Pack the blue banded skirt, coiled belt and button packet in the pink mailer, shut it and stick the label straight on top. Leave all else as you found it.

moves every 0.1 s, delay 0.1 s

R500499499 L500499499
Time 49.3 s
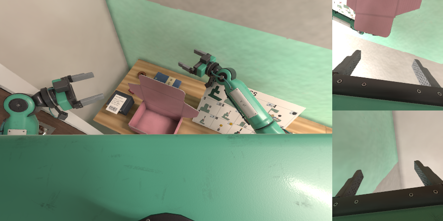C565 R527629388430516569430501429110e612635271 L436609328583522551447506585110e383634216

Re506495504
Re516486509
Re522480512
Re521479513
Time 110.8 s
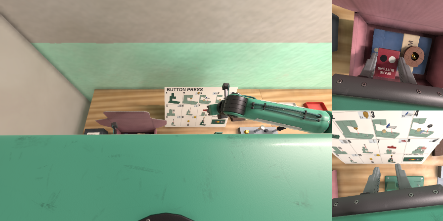C565 R560665330494593537599500516032e646595275 L441705297500596530600500499044e424640190

L498500499
hold
hold
hold
L499506500
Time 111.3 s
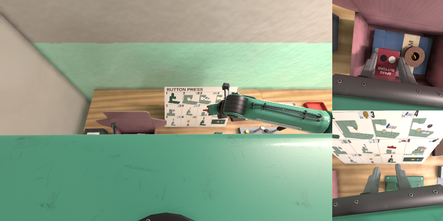C565 R560665330494593537599500516032e647595275 L441705297500596530600500499044e424640190

L499514501
L500521502
L500525502
L499525502
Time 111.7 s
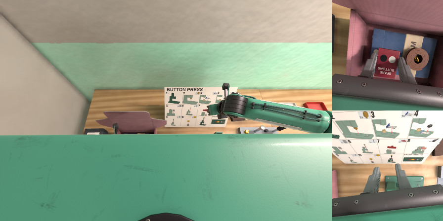C565 R560665330494593537599500516032e647595275 L441713298500596530600500499044e424641192

L499523502
L500518501
L500513500
L499510500
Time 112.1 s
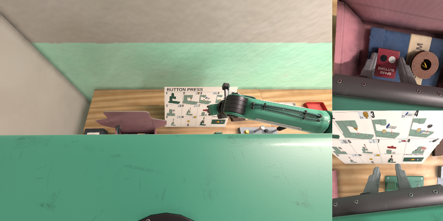C565 R560665330494593537599500516032e647595275 L441721298500596530600500499044e425643194

L499509501
hold
L499504500
hold
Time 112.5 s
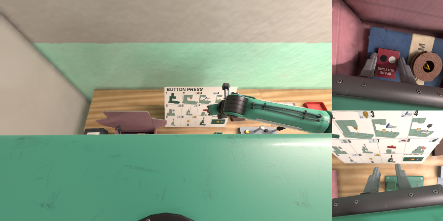C565 R560665331494593537599500516032e646595276 L441723299500595530600500499044e425643196

hold
L499504500500500500517
hold
hold
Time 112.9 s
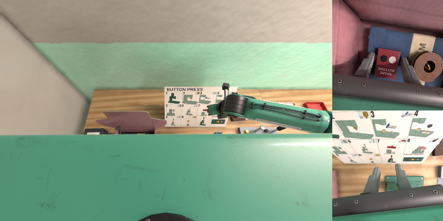C565 R560665331494593537599500516032e646595276 L441723299500595530600500499061e425643195

hold
L499500500
L499495499
L499487498
L500479497
L500474496
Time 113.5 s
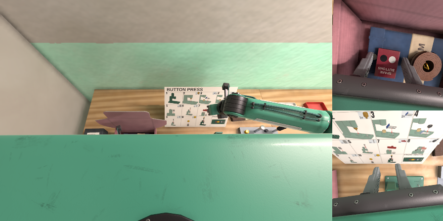C565 R560665330494593537599500516032e647595275 L441720298500595530600500499061e425642193

L499467495
L499462495
L499461496
L500464496
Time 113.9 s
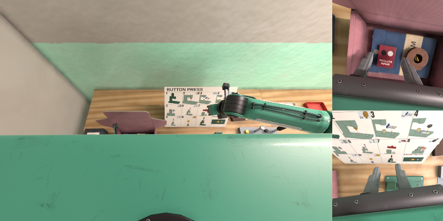C565 R560665331494593537599500516032e647595275 L441705297500595530600500499061e423640190

L500472497
L500481497
L499491498
L499497499
